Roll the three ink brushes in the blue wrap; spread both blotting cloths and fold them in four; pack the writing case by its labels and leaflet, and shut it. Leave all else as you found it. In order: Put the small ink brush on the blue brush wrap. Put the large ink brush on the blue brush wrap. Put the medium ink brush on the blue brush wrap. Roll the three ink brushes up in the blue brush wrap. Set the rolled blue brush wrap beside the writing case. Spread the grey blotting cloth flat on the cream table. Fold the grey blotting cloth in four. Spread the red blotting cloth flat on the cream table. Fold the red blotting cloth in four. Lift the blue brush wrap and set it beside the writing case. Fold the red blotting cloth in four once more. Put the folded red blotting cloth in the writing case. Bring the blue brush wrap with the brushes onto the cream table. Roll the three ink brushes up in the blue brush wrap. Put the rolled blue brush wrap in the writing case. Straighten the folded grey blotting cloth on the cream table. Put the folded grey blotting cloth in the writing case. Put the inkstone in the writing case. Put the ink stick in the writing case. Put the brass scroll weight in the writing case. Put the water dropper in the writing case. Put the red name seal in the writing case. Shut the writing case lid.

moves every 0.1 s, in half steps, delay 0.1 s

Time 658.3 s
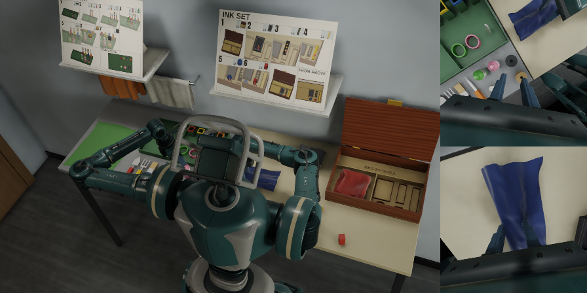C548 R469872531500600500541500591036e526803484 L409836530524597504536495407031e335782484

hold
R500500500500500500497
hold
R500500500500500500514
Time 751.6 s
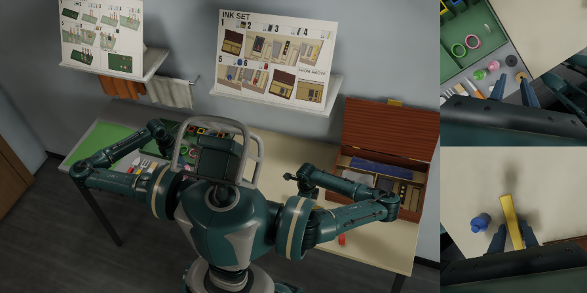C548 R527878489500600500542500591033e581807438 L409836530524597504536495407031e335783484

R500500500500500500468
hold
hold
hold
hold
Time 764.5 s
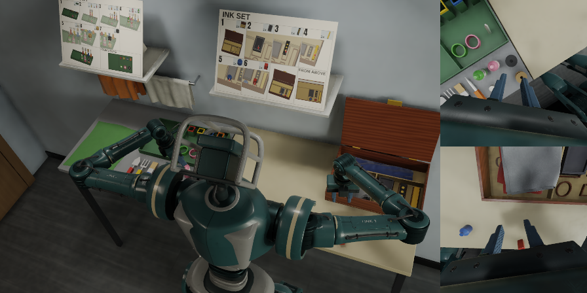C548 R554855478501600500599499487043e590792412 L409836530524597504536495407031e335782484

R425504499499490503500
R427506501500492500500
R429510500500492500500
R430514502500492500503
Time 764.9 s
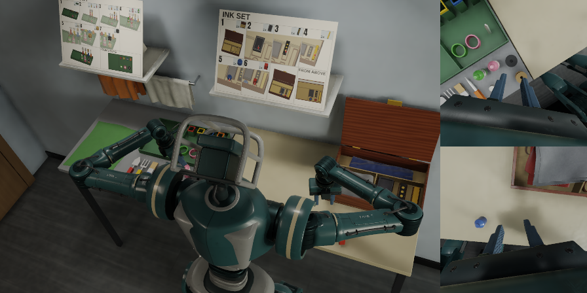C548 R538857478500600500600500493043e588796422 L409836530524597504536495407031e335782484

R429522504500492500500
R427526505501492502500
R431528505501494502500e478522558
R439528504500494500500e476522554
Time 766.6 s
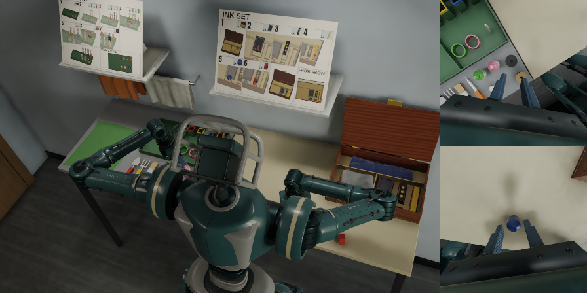C548 R515874479500600500600500501043e579810440 L409836530524597504536495407031e335782484

R498520501
R500510500
hold
hold
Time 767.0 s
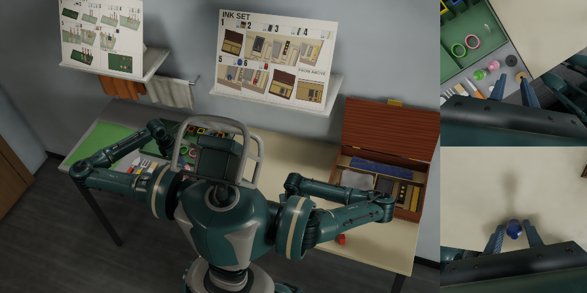C548 R515877479500600500600500501043e578812440 L409836530524597504536495407031e335782484

R500500500
R500500500500500500495
hold
hold
R500500500500500500495
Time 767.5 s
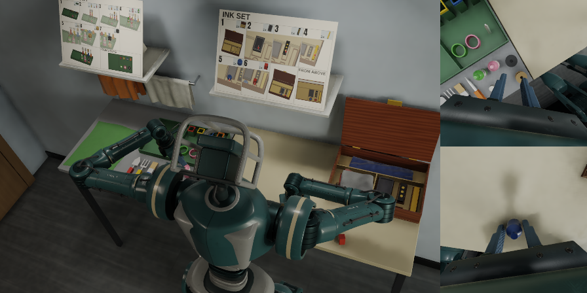C548 R515877479500600500600500501038e578812440 L409836530524597504536495407031e335782484

hold
R500500500500500500495
hold
R500500500500500500495
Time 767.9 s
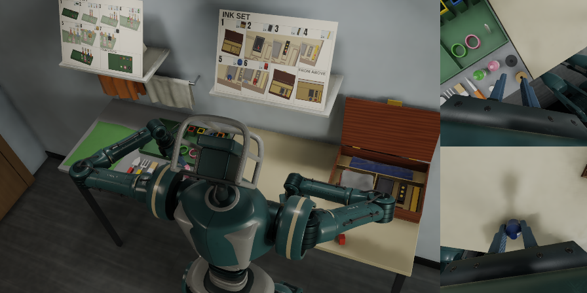C548 R515877479500600500600500501029e578812440 L409836530524597504536495407031e335782484

hold
R500500500500500500495
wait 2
R500494500
R502488499
R503484501
R503482501
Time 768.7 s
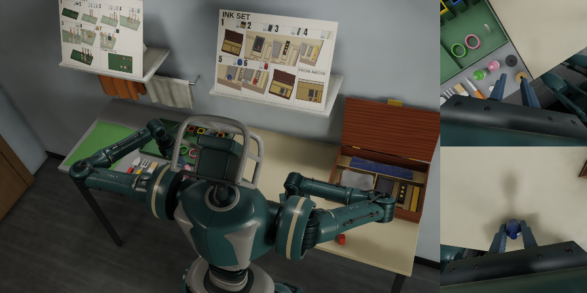C548 R515875479500600500600500501029e579811440 L409836530524597504536495407031e335782484

R501484502
R500486500
hold
hold
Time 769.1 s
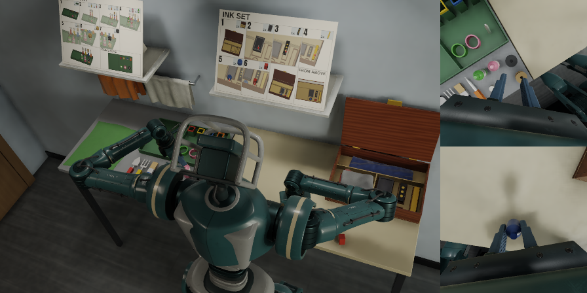C548 R515873479500600500600500501029e579810440 L409836530524597504536495407031e335782484

hold
R508492499
R514482499500502500500
R518474497500504500500
R520472496
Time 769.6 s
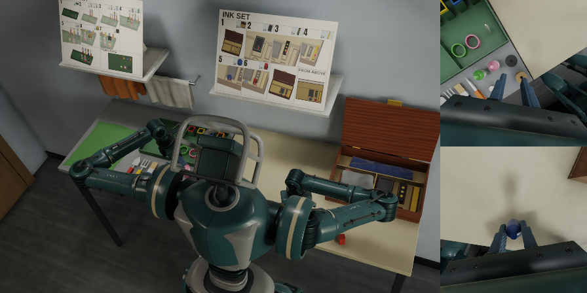C548 R517870479500600500600500500029e581808438 L409836530524597504536495407031e335782484

R523470498500504500500
R527470498
R531472497500504500500
R533476496500504500500
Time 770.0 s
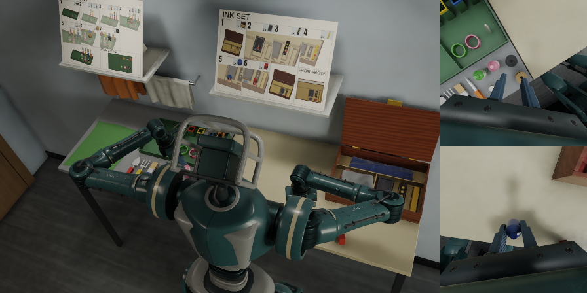C548 R523864479500600500600500497029e584803434 L409836530524597504536495407031e335782484

R537480496500506500500
R545482500500508500500
R555484498500508500500e516472457
R563486497500508500500
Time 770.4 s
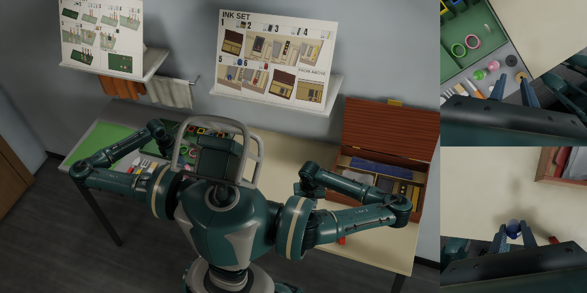C548 R531860478500600500600500493029e587799426 L409836530524597504536495407031e335782484

R572486498500510500500
R577488498500510500500
R579488499499510498500
R581490498499510498500
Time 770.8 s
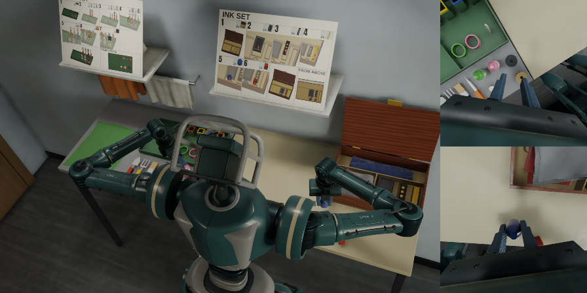C548 R548857478500600500599500486029e589794415 L409836530524597504536495407031e335782484

R580490501500512500500
R578492502500512500500
R574494501500510500500
R567498502500510500500
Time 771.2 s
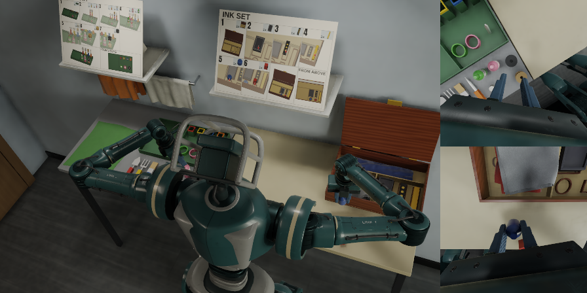C548 R562856478500600500598500478029e590791407 L409836530524597504536495407031e335782484

R562500504500510500500
R560502505499510498500
R560502505499510498500
R559504507500510500500
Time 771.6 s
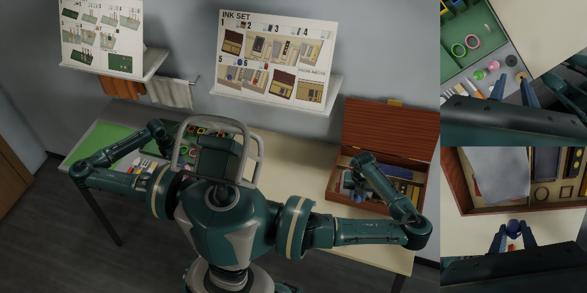C548 R576856478500600500596500472029e590791405 L409836530524597504536495407031e335782484

R557506508502510499500
R555508509502510499500
R550510506499510498500
R543512507499508498500
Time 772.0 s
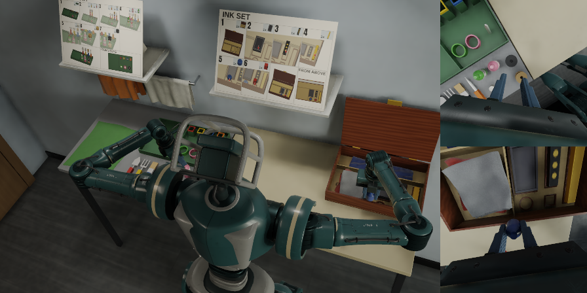C548 R587857480500600500594500465029e590791405 L409836530524597504536495407031e335782484

R534512504499506498500
R525512503502506499500
R515516500
R511520500500502500500e501496502
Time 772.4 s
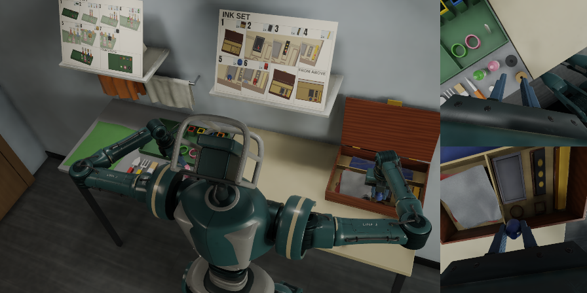C548 R594860481501600500592500460029e590792406 L409836530524597504536495407031e335782484

R508528499
R507530502500502500500
R504534500
R503532501
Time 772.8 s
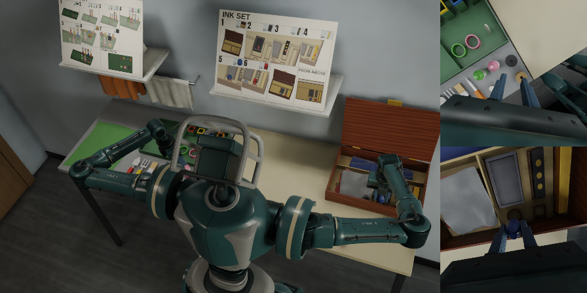C548 R596865481500600500591500459029e590793408 L409836530524597504536495407031e335782484

R502528499
R502520499
R502510499500502500500
hold
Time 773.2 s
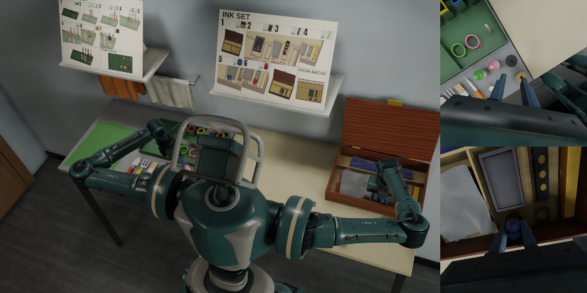C548 R596871480501600500591499459029e589794408 L409836530524597504536495407031e335782484

hold
hold
R500502500
R502506499
R502510499
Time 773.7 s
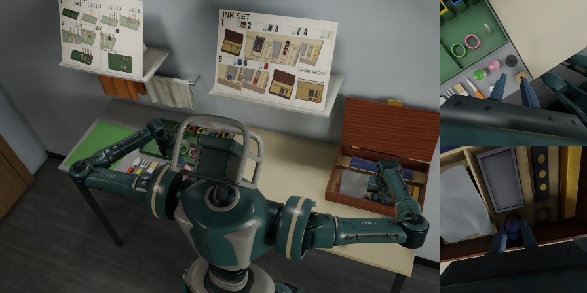C548 R596871481500600500591500458029e589794408 L409836530524597504536495407031e335782484

R500510500
R500510500
R500510500
R500510500
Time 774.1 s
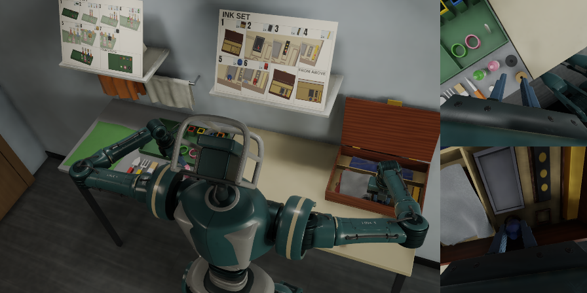C548 R596873480501600500591499458029e589795409 L409836530524597504536495407031e335782484

R500508500
R500506500
R500506500
hold
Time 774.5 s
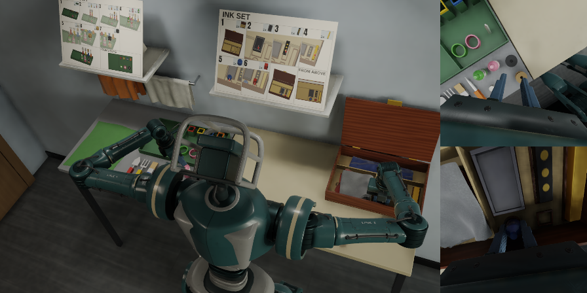C548 R596875480500600500591500458029e589796409 L409836530524597504536495407031e335782484

hold
R500500500500500500510
R500500500500500500508
hold
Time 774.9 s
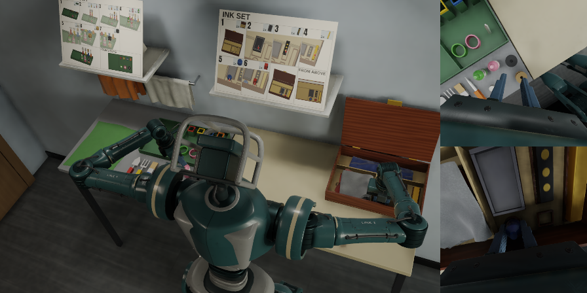C548 R596875480501600500591499458035e589796409 L409836530524597504536495407031e335782484

hold
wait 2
R500486500
R500472500
R500460500
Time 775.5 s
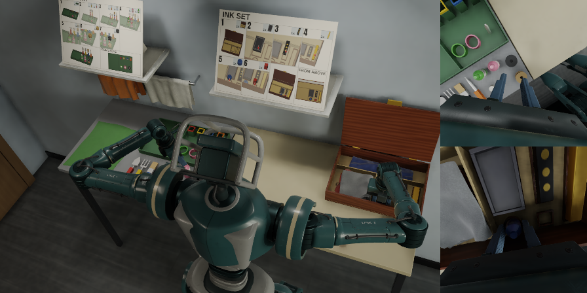C548 R596873480501600500591500458037e589795409 L410836530524597504536495407031e335782484

R497456499
R497452497500498500500
R496450495500496500500
R494456496500494500500
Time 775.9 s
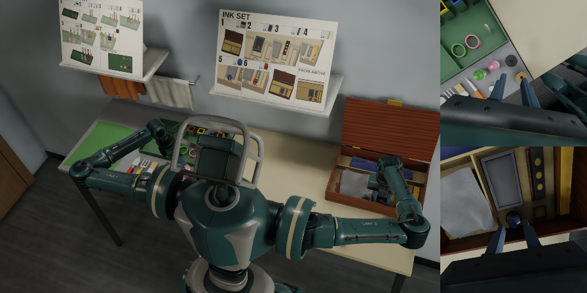C548 R596864480501600500591500459037e590792406 L409836530524597504536495407031e335782484

R494464496
R495480498
R497492499498498501500
hold
